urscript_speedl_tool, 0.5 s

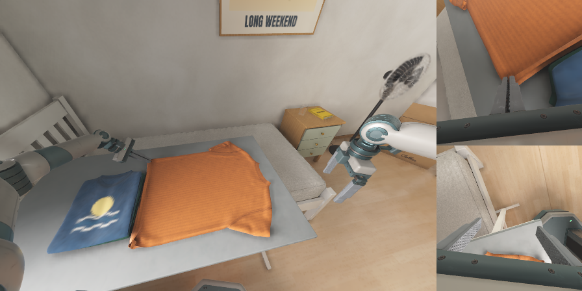R 450 488 338, 0 100 0, -26 0 -97, 128. L -418 628 602, 53 81 25, -13 37 -92, 3. Base. Camera 659, 0 65 76, 100 0 0

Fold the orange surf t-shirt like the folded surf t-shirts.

speedl(in_tool([0.000, 0.000, 0.000, 0.00, 0.00, 0.00]), a=5) # right
rq_move(0) # right
speedl(in_tool([0.092, -0.071, 0.083, -0.08, 0.05, 0.14]), a=5) # left
rq_move(250) # left
set_base([0.012, -0.002, 0.188])
